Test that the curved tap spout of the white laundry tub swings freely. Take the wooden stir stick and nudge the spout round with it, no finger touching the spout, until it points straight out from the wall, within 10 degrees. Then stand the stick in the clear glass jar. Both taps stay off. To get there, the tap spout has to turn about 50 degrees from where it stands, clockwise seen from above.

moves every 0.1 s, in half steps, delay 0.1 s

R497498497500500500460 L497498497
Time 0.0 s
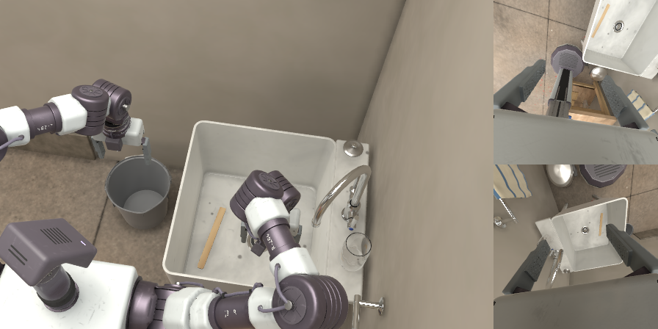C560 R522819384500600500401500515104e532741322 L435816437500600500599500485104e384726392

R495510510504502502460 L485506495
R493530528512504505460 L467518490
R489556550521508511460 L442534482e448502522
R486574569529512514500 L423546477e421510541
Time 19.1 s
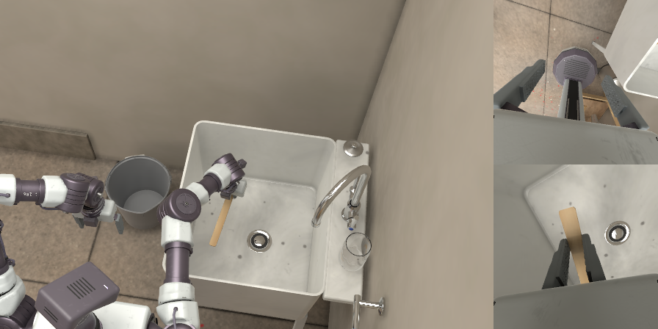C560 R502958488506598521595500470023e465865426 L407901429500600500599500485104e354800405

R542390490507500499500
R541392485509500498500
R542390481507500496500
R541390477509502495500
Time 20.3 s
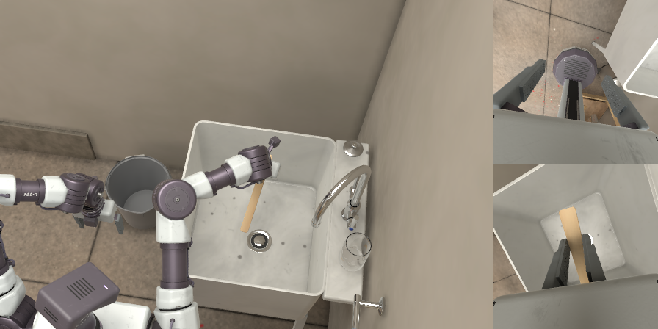C560 R527894475515590541595499468023e465824412 L407901429500600500599500485104e354800405

R541400450516504491500
R540400449516504491500
R542400444518504490500e501446453
R540402443519504488500e502442445
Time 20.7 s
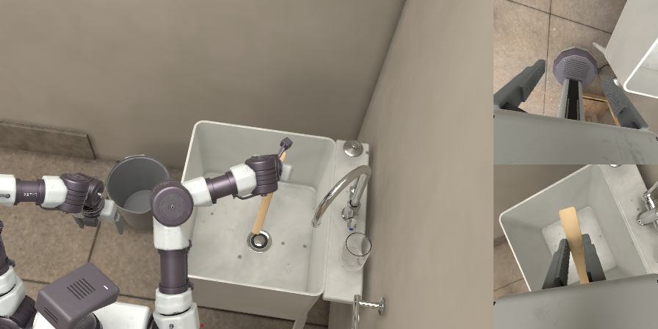C560 R535874465522583551594497465023e465813404 L407901429500600500599500485104e354800405

R540402440519504488500e502446445
R542404439519506488500e503456452
R543404437521506487500e504462453
R545406439521506487500e506466452
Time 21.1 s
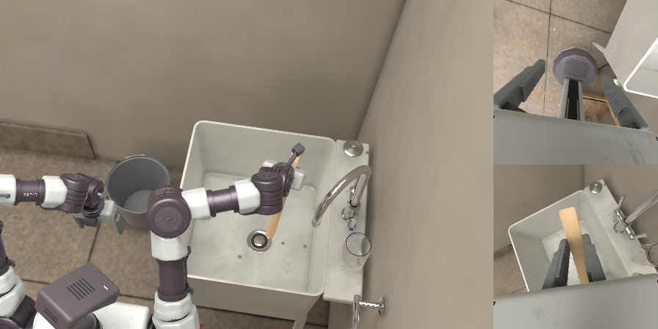C560 R544855454529574561592495462023e465802393 L407901429500600500599500485104e354800405

R546404438522506486500e507468451
R548404436524506484500e508468452
R549404435525506483500e510472457
R552406438525508483500e515478465
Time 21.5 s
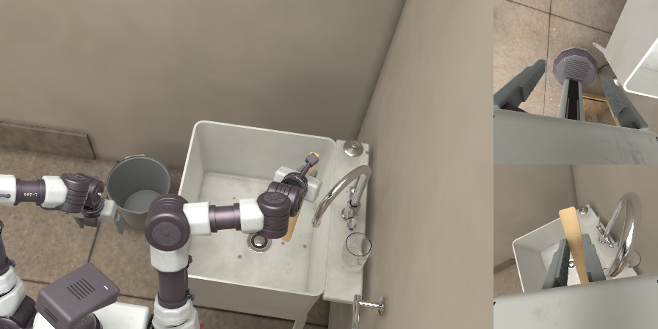C560 R553836442538561570590492457023e466795383 L407901429500600500599500485104e354800405

R556406442527508482500e519482464
R562408450528508480500e525482465
R570408459531510478500e533486468
R579416481534510478500e542494487
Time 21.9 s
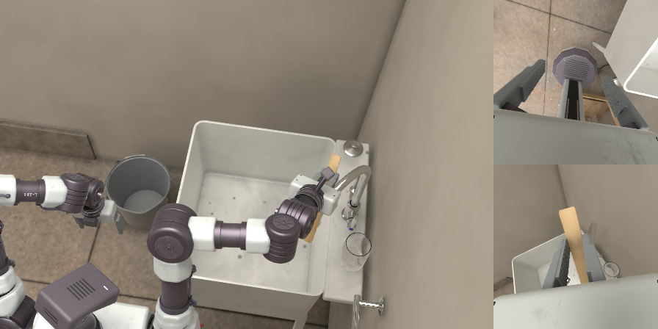C560 R565818431548542577586490451023e471790375 L407901429500600500599500485104e354800405

R583428504532508479500e553512517
R572452527526506485500e552522534
R553474536519504488500
R527488527
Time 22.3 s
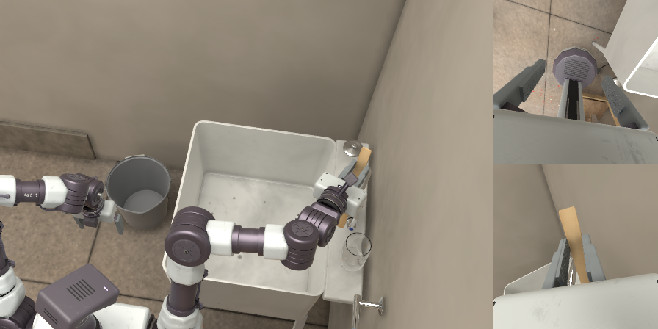C560 R581804430557520580582490444023e480791375 L407901429500600500599500485104e355800405

hold
hold
hold
hold
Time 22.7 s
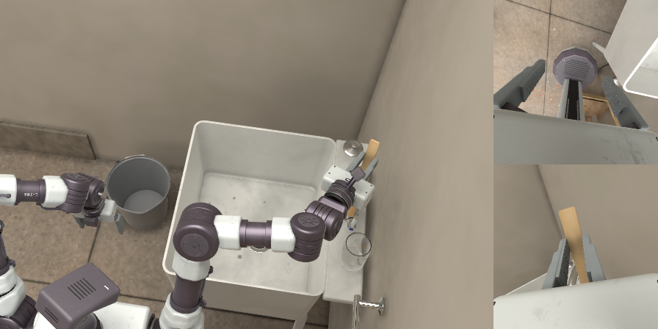C560 R584803434558514580582490443023e483793377 L407901429500600500599500485104e354800405

hold
hold
R497500500
hold
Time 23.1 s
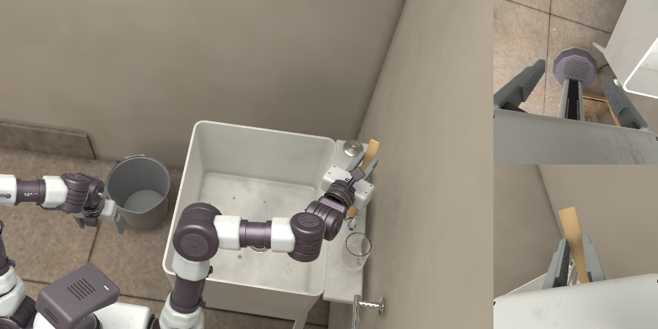C560 R584803434558514580582490443023e483793377 L408901429500600500599500485104e355800405

hold
hold
R487498512
R473496524
R461496535504500502500
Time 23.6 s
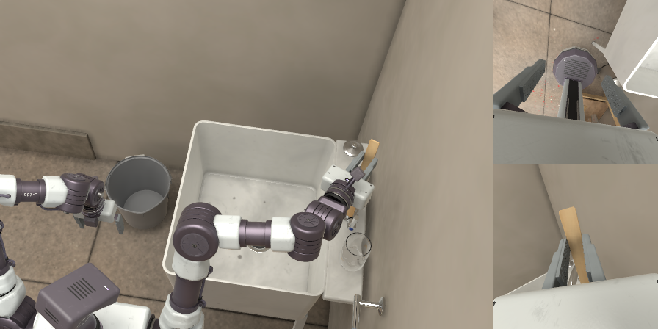C560 R584803435558514580582491443023e482793378 L408901429500600500599500485104e355800405

R455494540507500505500
R456496544512500508500
R462496547515500511500
R470496551518500514500
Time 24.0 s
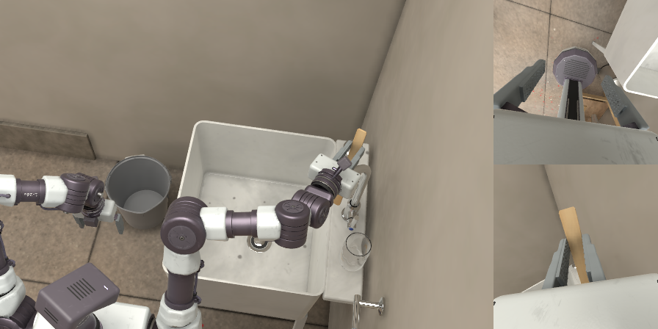C560 R576803443557513581582495443023e475795383 L407901429500600500599500485104e355800405

R480496555518500514500
R489498560516500512500
R497498556515500511500
R500498543511502509500
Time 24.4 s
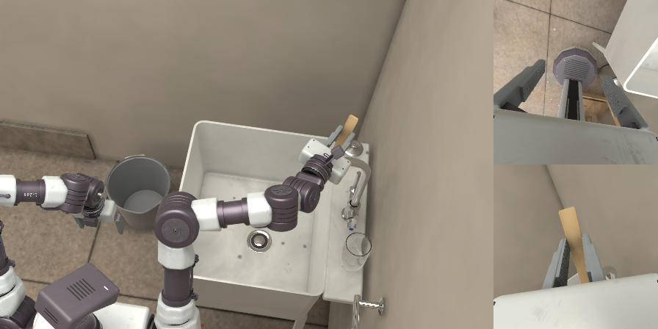C560 R572803454556509582582509443023e471798387 L407901429500600500599500485104e355800405

R501498523508502506500
R497496497e501498499
R496500474
R499522445501508492500
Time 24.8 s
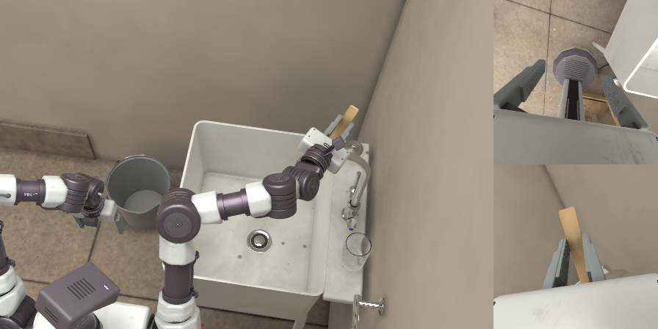C560 R573803460556507582581516443023e471799390 L407901429500600500599500485104e354800405

R507548424502516485500
R519558422501524477500
R530552428500528473500
R538548434499532472500
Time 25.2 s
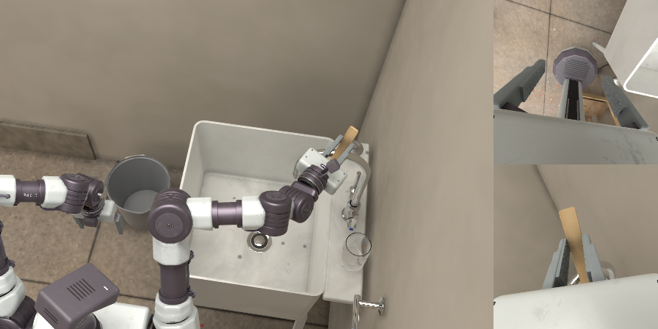C560 R574810447564501577576510436023e467801391 L407901428500600500599500485104e354800405

R542544436499534472500e490554557
R543546440497532473500e495564563
R539548444494530476500
R533554450494528478500
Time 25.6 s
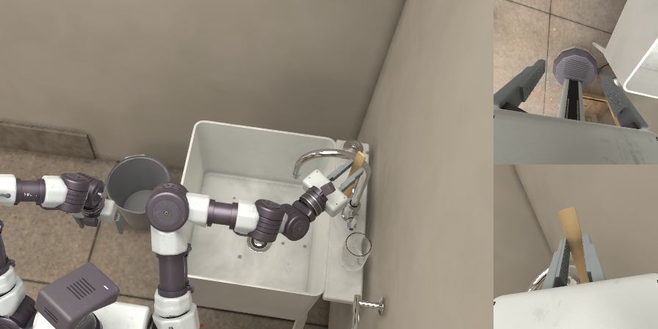C560 R582819436578488562562496422023e464810401 L407901429500600500599500485104e355800405

R525554456496524480500
R518556463497520484500
R515552468497516487500
R510544475496512490500e516578539
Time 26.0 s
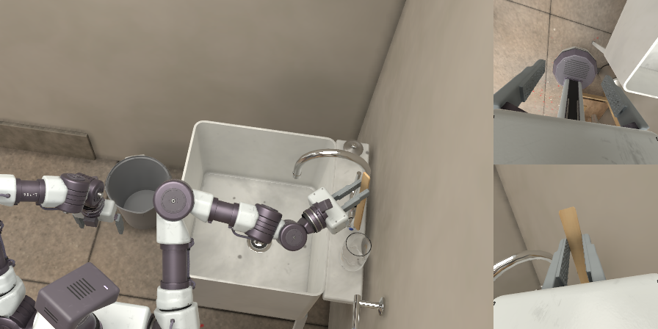C560 R588831427585480550547485413023e466826414 L407901429500600500599500485104e354800405

R507536481498508491500e517564531
R502518487
hold
R497498497500502500500
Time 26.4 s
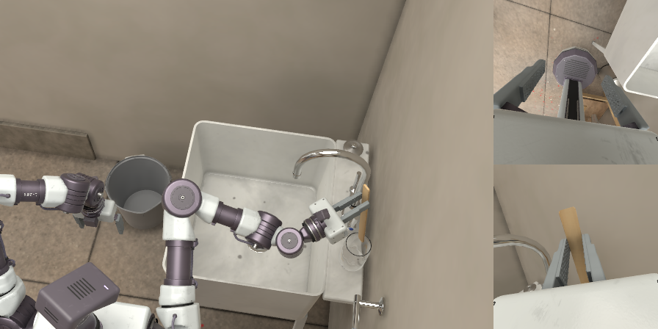C560 R590838424586476545541482411023e469838420 L407901429500600500599500485104e354800405

hold
hold
hold
hold
